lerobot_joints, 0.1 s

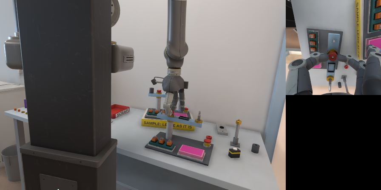R joints 47 38 0 138 16 3 -52, 297 -243 135, 3 0 -100, 98 -20 3, 20, tips 0 -25 157, 30 107 171, 0 18 160, -30 99 175. Torso joints 914. Base. Camera -499 -290 385, 95 22 -21, 23 -97 4
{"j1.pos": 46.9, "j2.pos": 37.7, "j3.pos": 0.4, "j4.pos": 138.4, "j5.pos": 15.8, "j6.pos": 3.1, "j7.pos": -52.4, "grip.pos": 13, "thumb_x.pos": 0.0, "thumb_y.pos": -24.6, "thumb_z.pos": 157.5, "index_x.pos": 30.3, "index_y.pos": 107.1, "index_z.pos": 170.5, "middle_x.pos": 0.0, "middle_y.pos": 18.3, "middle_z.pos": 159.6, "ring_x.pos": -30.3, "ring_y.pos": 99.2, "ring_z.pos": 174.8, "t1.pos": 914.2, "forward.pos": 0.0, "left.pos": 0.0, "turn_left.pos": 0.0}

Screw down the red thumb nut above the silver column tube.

{"j1.pos": 43.3, "j2.pos": 37.8, "j3.pos": -2.4, "j4.pos": 138.5, "j5.pos": 29.3, "j6.pos": 3.5, "j7.pos": -37.1, "grip.pos": 3, "thumb_x.pos": 0.0, "thumb_y.pos": -17.6, "thumb_z.pos": 154.4, "index_x.pos": 30.3, "index_y.pos": 102.1, "index_z.pos": 173.5, "middle_x.pos": 0.0, "middle_y.pos": 8.3, "middle_z.pos": 154.6, "ring_x.pos": -30.3, "ring_y.pos": 97.2, "ring_z.pos": 174.8, "t1.pos": 914.1, "forward.pos": 0.2, "left.pos": 0.0, "turn_left.pos": 0.0}
